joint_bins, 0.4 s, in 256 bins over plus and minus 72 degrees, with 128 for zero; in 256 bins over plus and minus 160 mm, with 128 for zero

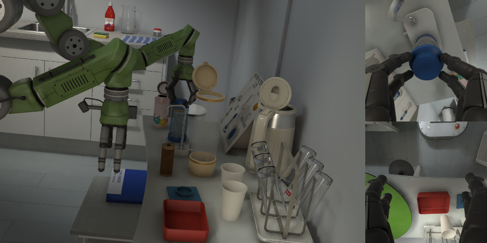R joints -8 -55 92 82 105 165 23, 355 -156 215, 0 0 -100, 0 100 0, 126, tips 18 -74 147, 18 74 147, -18 74 147, -18 -74 147. L joints 31 31 26 55 121 147 67, 548 479 190, 0 0 -100, -92 39 0, 46, tips 18 31 146, 18 -31 147, -18 -31 147, -18 31 146. Torso joints 728. Base. Camera 459 -1218 681, 6 95 -32, 99 -3 10

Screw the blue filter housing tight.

128 128 128 128 128 128 128 255 128 128 128 128 128 128 128 128 128 128 128 128 128 134 114 139 122 135 204 93 128 128 128 128 128 128 128 128 128 128 128 128 128 128 128 128
